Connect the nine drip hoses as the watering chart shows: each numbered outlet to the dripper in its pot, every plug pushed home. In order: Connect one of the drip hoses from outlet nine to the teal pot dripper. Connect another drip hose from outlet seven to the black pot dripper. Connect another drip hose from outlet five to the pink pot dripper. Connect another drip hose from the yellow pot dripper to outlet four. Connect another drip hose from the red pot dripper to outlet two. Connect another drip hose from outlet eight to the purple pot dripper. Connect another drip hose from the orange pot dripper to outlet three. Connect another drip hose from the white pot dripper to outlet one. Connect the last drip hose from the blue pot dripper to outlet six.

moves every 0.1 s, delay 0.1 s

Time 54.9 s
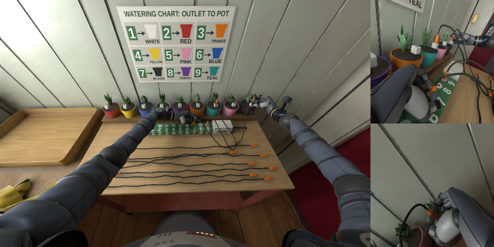C549 R597613395426531560561491579000t519536606i519557608m506545563r490543556l478542551e618594268 L512637367571558460442515420002t521465607i519442608m507455563r490457556l478458551e435603296 E500548

R501511501500500500500
R501513501
R501514500
R500511501 Lt498480487i504520487
R500511501499500499500
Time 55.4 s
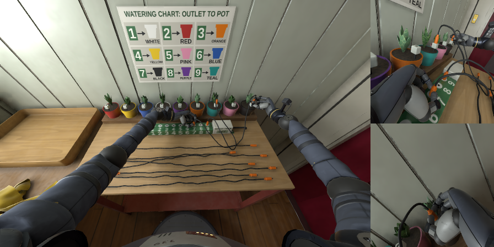C549 R598615395426530561561490579000t520536606i519557608m506545563r490543556l478542551e616597268 L513637367571558460442515420002t521465607i519442608m507455563r490457556l478458551e435603296 E500548

hold
hold
R500506500499500500500t500514492i502486491 L500504500t498485491i503515491
R500501499500500500500t500504498i500495498 L500501500500500500500t499495498i501505498e494499500
R500500500t500499500i500501500 L500500500t500501500i500499500e495499500
Rt500498500i500502500 Lt500503500i499498500
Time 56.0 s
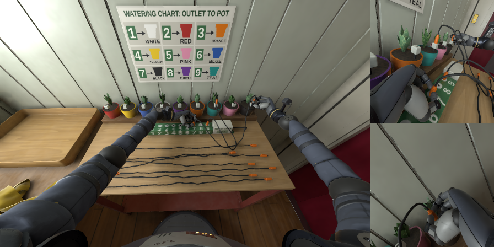C549 R598614395427530561561490578000t520536606i519557608m506545563r490543556l478542551e617597267 L512637367571558460442515420002t520466607i519443608m507455563r490457556l478458551e433603296 E500548

Rt500497501i500503500 Lt500504500i499496500
R501500499t500495501i500505500m500500501r500500501 L500499500t500505500i499495499m500500501
R506498495t499494500i499506499m500499505r500499502l500500503 L499492500t499503500i500495500m500501505r500501502l500500503
R513494490498499499500t498498499i499504499m500498507r500498506l501498505 L497483500t498501500i500497500m500500506r500502506l501502505
R519489485495496496500m500499507r500499504l501497504 L494472499502500502500m500500506r500501504l500501503
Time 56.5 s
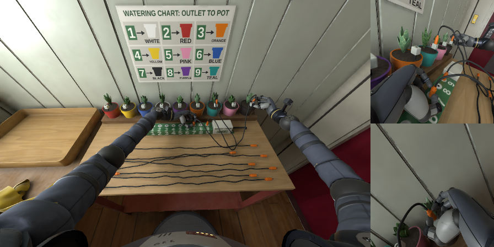C549 R599614393427530561561490578009t520530607i519564608m506544565r490543557l478542552e617597265 L512635366571558460442515420010t520471607i518437607m507455565r490457556l478458552e432602295 E500548

R521485482492493494500m500500506r500497504l501498504 L490463498503499504500t498500500m500500505r500501506l501502504
R514487481490492491500i500499500r500498503l500499504e522465491 L488458496503496509500m500501504r500501505l500501504
R506490481490492488500r500499503l500500503 L488458491503493512500m500501504l501501503
R500493481490492486500 L481465487504492513500l500500502
R497495481490492485500m500500501r500500502 L473477485504491514500r500500501
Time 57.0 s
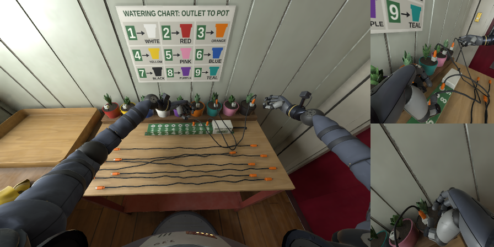C549 R607609384426549547551494586009t518530606i518565608m506543573r490539564l478539559e628581260 L507616365565568467445512417010t518471607i518435608m507456573r490460565l479461559e417596296 E500548

R494497481491493485500r500501502 L467486485504491514500e460477491
R492498481492494484500 L462492485505491514500
R492499481493494484500 L459495485505491514500
R491499481493494484500 L457497484505492514500
R490501481493494484500 L456499484505492515500
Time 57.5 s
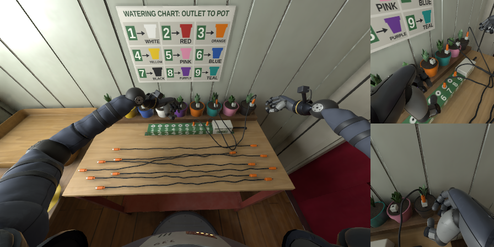C549 R604608372440575528538495593009t518530606i518564608m506543574r490540566l479539559e633569256 L487609357548586485459507409010t517471607i518435608m507456574r490460566l478461559e395585289 E500548

R490503481493493483500 L456502485504491515500
R490504481494493483500 L455504485504491515500
R490505481495494483500 L455506484503492515500
R490506481495494483500 L456507484503492515500
R490509481495493483500 L456509484503492516500
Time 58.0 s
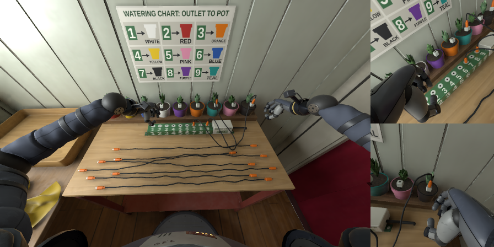C549 R600611361466593513525496597009t518530606i518564608m506543574r490540566l479539559e635565254 L461610348523597499473505404010t517471607i518435608m507456574r490460566l478461559e380578277 E500548

R490511481496493483500 L456512485502492516500
R490512482496494483500 L456513485501492515500
R490513481497494483500 L457514485501492515500e487490480
R489514481497493483500 L457516485501492515500e489491481
R490516481497494483500 L458518485500492515500e490493482
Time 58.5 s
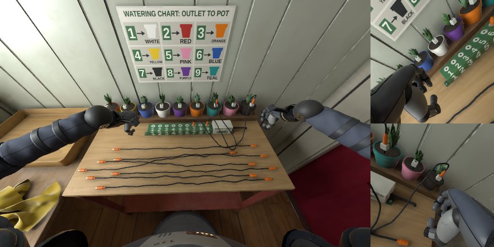C549 R596617350497600504512497599009t518530606i518564608m506543574r490540566l479539559e635565253 L435617340493600504488504401010t517471607i518435608m507456574r490460566l478461559e371573264 E500548

R489519481498494483500 L459520486500492515500
R490521482499494483500 L462522487500493514500
R491523483499494484500 L467525488499494512500
R493525487499495488500 L476524491499495509500
R495524492500497493500 L485521495500497505500
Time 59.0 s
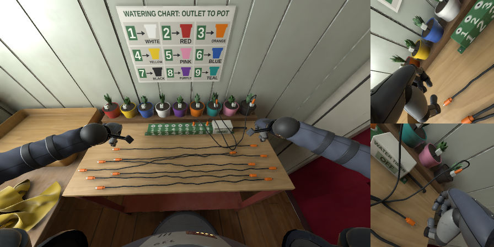C549 R592628339529596502499498600009t518530606i518564608m506543574r490540566l479539559e633570255 L413628332467594501501502400010t517471607i518435608m507456574r490460566l478461559e367571255 E500548

R498515496500499496500 L493513498500499503500
hold
L501500500
hold
R500500500
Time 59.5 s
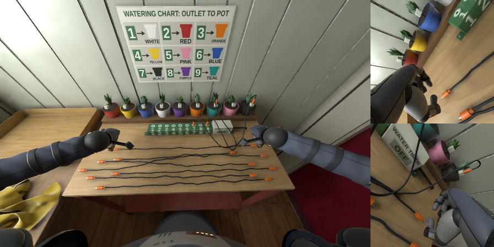C549 R591634337536593503496498600009t518530606i518564608m506543574r490540566l479539559e632573256 L409634330462593500504502400010t517471607i518435608m507456574r490460566l478461559e367572254 E500548

hold
R501506501500500498500 L499503500500500503500
R503517502500501494500e495507509 L498510500500501508500
R504523502500502493500 L497517500499501512500
R503522503500501494500 L497521501499501514500
R502520501500501495500 L498521500500501512500
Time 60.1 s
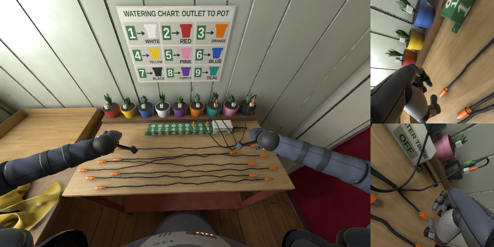C549 R592641338543590502498499600009t518530606i518564608m506543574r490540566l479539559e631576259 L407639330450587500502501400010t517471607i518435608m507456574r490460566l478461559e369576257 E500548

R501516500 L498520499500501508500
R500512499500500499500 L498518499500501504500
R501508500 L499513500
R500505500 L500508500
R500503500
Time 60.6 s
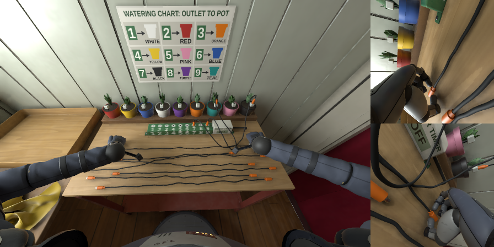C549 R593648338547588502499498600009t518530606i518564607m506543574r490540566l479539559e628580261 L406648331441581501501502400010t517471606i518436608m507456574r490460566l478461559e372583260 E500548

Lt501500500
Rt500499501
Rt500504501i500496501 Lt501495500i500505500
hold
Ri500495500
Rt500502500i500495500 Li501505500
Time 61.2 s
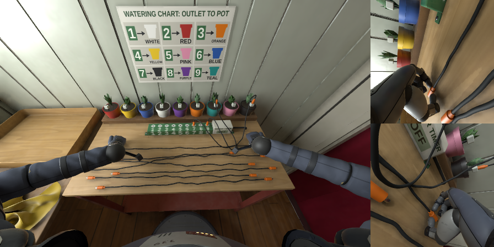C549 R593648339547588502499498600006t517532606i518563608m506543574r490540566l479539559e628580261 L406648331441581501501502400007t517469606i518437607m507456574r490460566l478461559e372583260 E500548

Rt500502500
Rt500499500i500500501 Li500502500
Rt501501498i501497498m500500499r500500499 Lt500499499i500502499m500500499r500500499
Rt501505496i501493496m500500497r500500497l500500497 Lt501495497i501506497m500500497r500500497l501500497
Rt502509495i502491495l501500497 Lt502491495i502509495
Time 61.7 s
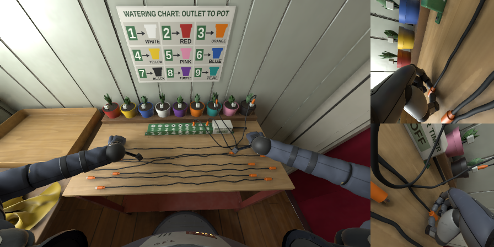C549 R593648339547588502499498600002t517534606i518559607m506543574r490540566l479539559e628580261 L406648331441581501501502400002t517466606i518441607m507456574r490460566l478461559e372583260 E500548

Rm500500497r500500497 Lm500500497r500500497
R499499499t501509496i502490496m500500497r500500497l501501498 L501499499t501490496i502510496m500500497r500500497l501500498
R498494499500500501500m500500497l501501498 L501494499500500498500m500500497l501500498
R498489499500500504500t500508497i501492497m500500497r500500497l500500498 L502489499500500496500t501492496i501509496m500500497r500500497l500500498
R497486498500500507500t500504499i500495498m500500497l500500498 L503487498500500494500t501495497i500505497m500500497l500500498
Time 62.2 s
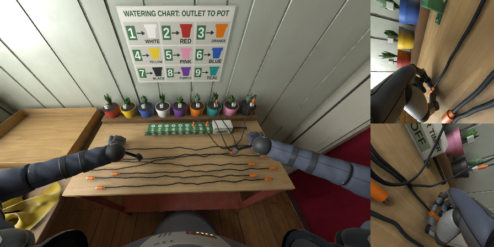C549 R593648338546589502499498600001t518535605i519558607m506543569r490540561l479540555e628580260 L406647330442582501501502400001t517465606i519442608m507456569r490460561l479461555e372582259 E500548

R497488497500500508500t500503499i500496498m500500497r500501497l500500498 L503488498500500493500t501496498i500504498m500500497r500499497l500500498
R497491498500500507500m500500497l500501498 L503490498500500492500m500500497l500499498
R498494499500500505500r500501498 L503494499500500494500m500500497r500499498
R498497500500500503500m500501498r500501498l500501499 Lm500499498l500499499
R499499500 L501500500
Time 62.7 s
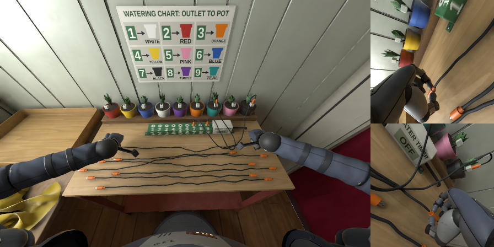C549 R591642337535594502499498600001t518534606i519558608m507543564r490541558l478541552e631576257 L408642330453588501501502400002t518466606i518442608m507456564r490459557l479460552e369578257 E500548

Lm500499499r499499499l500499499
Rm500501499r499501499l500501499
hold
hold
R501501500 L500501500
hold
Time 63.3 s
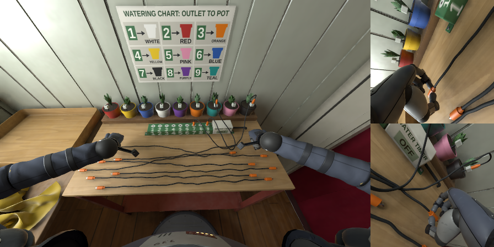C549 R591642337534594502499498600002t518534606i519558608m506545563r490542556l478542551e631575257 L408642330453588501501502400002t518466606i518442608m507455563r490458556l478458551e369578257 E500548

hold
R500500499
hold
R500499498500500501500 L501499498500500499500
R498494491500500505500 L505493489500501494500
R496489483500500509500 L510486480500501489500
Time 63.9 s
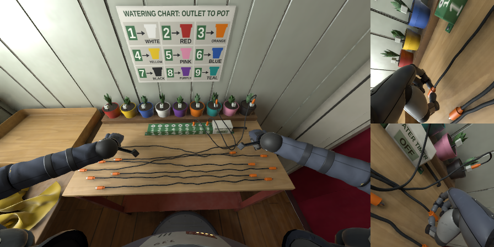C549 R591642337533594502499498600002t518534606i519558608m506545562r490542556l478542551e632575257 L409642329453588501501502400002t518466606i518442608m507455563r490458556l478458551e369578256 E500548

R495484481500501512500t500505498i501495497r500501500 L518479478500503486500
R494481484500503515500 L527475483499505484500
R494479492500504516500 L534472495498507484500i501505497r500499499e496486498
R495478500500504516500i501494497 L538472506498509486500t500494498i501506497e501494509
R496477508501504516500 L539473516498510489500t500493497i501507496e506501520
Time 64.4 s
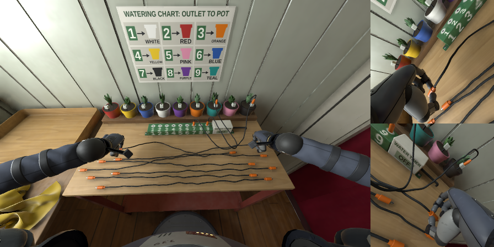C549 R587633329510599501503498600002t517534606i519558608m506545562r490543556l478542551e636565248 L422631322478598503494501400002t518466606i518442608m507455563r490458556l478458551e365569250 E500548

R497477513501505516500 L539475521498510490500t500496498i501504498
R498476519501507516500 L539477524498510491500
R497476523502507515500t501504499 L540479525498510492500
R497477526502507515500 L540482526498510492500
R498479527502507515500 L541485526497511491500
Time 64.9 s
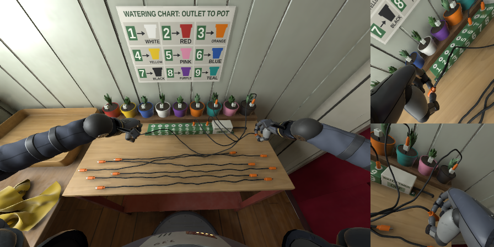C549 R584620337481598504515499599002t517534606i518557608m506545562r490543556l478542551e637561246 L444617333497600501475501403002t518466606i519442608m507455563r490457556l478458551e371573265 E500548

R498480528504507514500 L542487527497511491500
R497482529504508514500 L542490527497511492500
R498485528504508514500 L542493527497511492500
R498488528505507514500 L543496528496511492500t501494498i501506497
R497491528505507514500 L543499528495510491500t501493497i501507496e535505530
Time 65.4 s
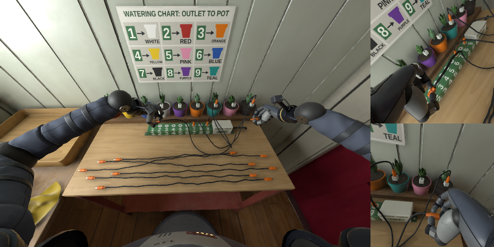C549 R581609353456588514529499596002t518534607i519557608m506545562r490543556l478542551e635565252 L468611347512599494455500411002t518466606i519442608m507455563r490457556l478458551e385577284 E500548

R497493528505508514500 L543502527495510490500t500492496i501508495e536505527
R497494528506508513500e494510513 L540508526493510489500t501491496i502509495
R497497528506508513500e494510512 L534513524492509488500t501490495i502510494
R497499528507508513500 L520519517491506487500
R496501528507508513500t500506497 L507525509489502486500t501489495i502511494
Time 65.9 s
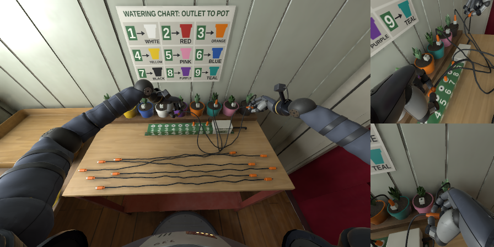C549 R579605370437572530542500591002t518534607i519557608m506545562r490543556l478542551e632570259 L492613362528593477438500422002t518466606i519442608m507455563r490457556l478458551e406581299 E500548

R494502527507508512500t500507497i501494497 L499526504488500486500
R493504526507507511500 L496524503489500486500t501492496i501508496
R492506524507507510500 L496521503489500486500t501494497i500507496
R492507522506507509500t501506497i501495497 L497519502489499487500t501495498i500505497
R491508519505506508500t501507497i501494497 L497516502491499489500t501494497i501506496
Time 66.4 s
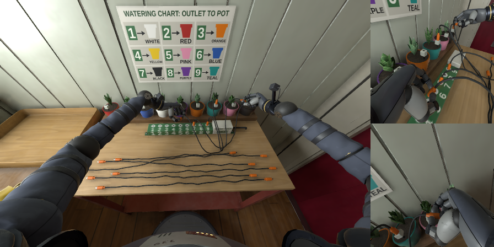C549 R576606384429553545553500585002t517534607i518557608m506545562r490543556l478542551e625582267 L494625364548577459436500423002t517466606i519442608m507455563r490457556l478458551e415592298 E500548

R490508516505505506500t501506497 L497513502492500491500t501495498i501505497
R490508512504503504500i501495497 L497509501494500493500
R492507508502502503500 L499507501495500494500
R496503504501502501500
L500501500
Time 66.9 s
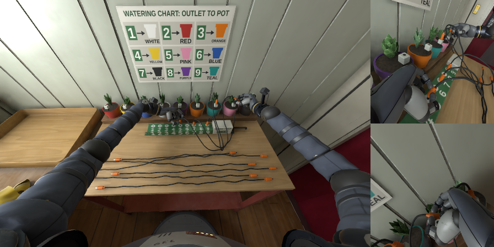C549 R570610393427540556561500580002t517534607i518557608m506545562r490543556l478542551e616593271 L493631365562559448436500423002t518466606i519442608m507455563r490457556l478458551e422596298 E500548

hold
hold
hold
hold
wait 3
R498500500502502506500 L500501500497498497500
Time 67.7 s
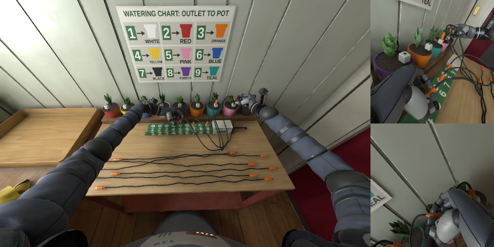C549 R570610394428540556561500579002t517534607i518557608m506545562r490543556l478542551e616594271 L493632365563558448436500423002t518466606i519442608m507455563r490457556l478458551e423596298 E500548

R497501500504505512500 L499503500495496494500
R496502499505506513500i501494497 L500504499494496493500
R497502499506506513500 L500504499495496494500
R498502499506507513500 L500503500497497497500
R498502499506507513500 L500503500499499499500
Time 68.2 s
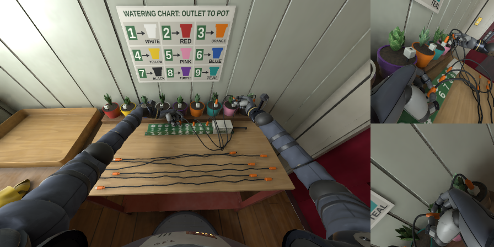C549 R568610394427519566568507573002t517534607i518557608m506545562r490543556l478542551e609605268 L493633365571547448441499419002t518466606i519442608m507455563r490457556l478458551e423599296 E500548

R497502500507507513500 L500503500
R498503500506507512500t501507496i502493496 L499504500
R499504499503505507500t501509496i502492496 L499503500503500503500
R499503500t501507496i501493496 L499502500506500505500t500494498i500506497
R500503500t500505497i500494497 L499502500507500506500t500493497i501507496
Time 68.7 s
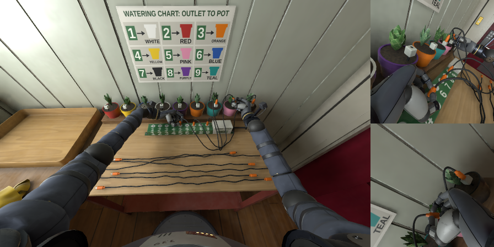C549 R568611394433501574573514567002t518534606i519557608m506545562r490543556l478542551e593619264 L493634365571549449442500419002t518466606i519442608m507455563r490457556l478458551e424599296 E500548

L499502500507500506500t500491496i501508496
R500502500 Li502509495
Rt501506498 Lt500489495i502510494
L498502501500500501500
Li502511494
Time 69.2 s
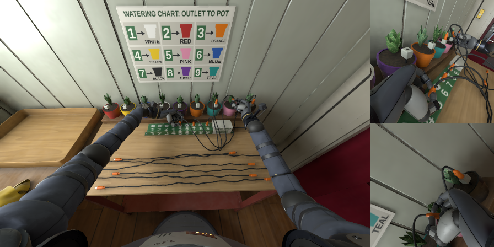C549 R568612394433500574573514566002t517534606i518557608m506545562r490543556l478542551e592620263 L493634366567558454441503419002t518466606i519442608m507455563r490457556l478458551e420599295 E500548

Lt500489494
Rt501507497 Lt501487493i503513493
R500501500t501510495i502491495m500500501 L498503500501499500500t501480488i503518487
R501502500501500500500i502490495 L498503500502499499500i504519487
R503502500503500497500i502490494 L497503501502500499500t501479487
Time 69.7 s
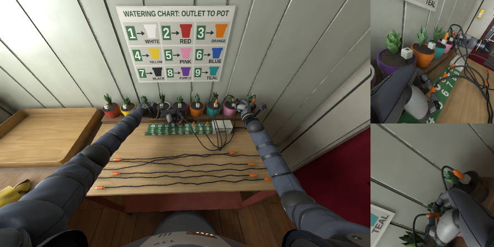C549 R568612394433500574573514567001t517534607i519557608m506545563r490543556l478542551e592620263 L493634366567559455442504419002t519465607i519442608m507455563r490457556l478458551e420600295 E500548

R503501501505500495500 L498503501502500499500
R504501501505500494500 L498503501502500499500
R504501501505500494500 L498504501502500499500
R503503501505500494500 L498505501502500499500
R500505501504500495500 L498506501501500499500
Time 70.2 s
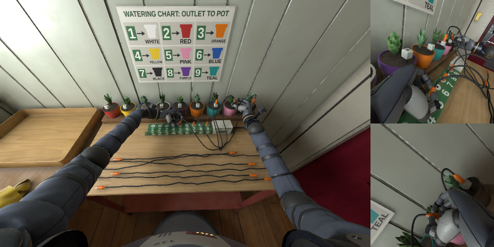C549 R570613394433500574574501567001t517534607i518557608m506545563r490543556l478542551e592620263 L492635366569559457442509419002t520465607i519443608m507455563r490457556l478458551e420601294 E500548

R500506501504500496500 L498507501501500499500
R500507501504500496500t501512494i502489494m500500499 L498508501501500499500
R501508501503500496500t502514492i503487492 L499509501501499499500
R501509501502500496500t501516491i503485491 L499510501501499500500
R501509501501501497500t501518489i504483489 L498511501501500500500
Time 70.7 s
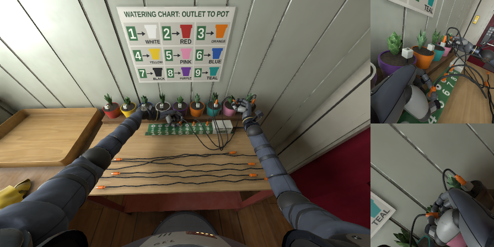C549 R570614394432499574573489567001t519535607i518557609m506545562r490543556l478542551e590621264 L493636366571558459442513419001t520465607i519443608m507455563r490457556l478458551e421602294 E500548

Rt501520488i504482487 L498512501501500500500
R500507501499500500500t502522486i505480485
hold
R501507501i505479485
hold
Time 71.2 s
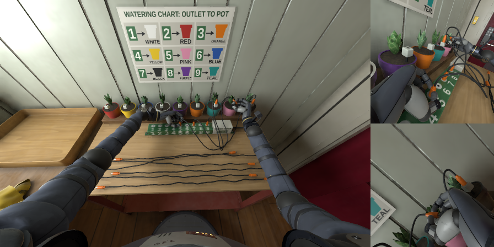C549 R570614394433500574573487567001t519535607i518557609m507545562r490543556l478542551e589622264 L492637366571558460442515420001t521465607i519442608m507455563r490457556l478458551e421603293 E500548

R501505500t501520487i505480486 Lt498484491i502515491
R503496497499500500500t500517490i504483489 L499504500500500500500t499494497i501506497
R507486493498499498500t500515491i503485490 L500501500t500501500i500499500
R513480485495498495500t500513493i503487492 L500500500t500502500i500498500
R517480478491497492500t500512493i503488492 Lt499504500i499496500
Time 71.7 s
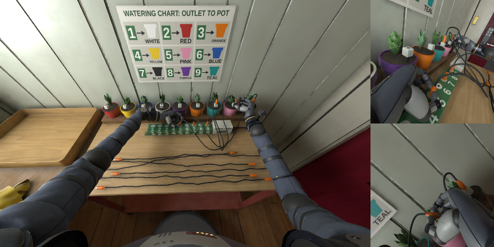C549 R572610391432503573572487568001t519535607i519557609m506545562r490543556l478542551e593620261 L493636366571558460442515420003t521466607i520442608m507455563r490457556l478458551e421603292 E500548

R516486476489496490500t500511494i502488493e557462483 Lt499504500i499496500
R513493476487496488500t500510494i501489493e554454486 L500498500t498504500i499495500m500501505r500501504l500500503
R510497478486496487500i500490494e547450489 L499492500t498502500i499497500m500501506r500501503l500501503
R508497479487496487500t501510495e540448492 L497483500t498501500m500500506r500502506l501502506e488493500
R507499479487496487500e533449494 L493473499501500502500t498500500m500500506r500501504l500501503
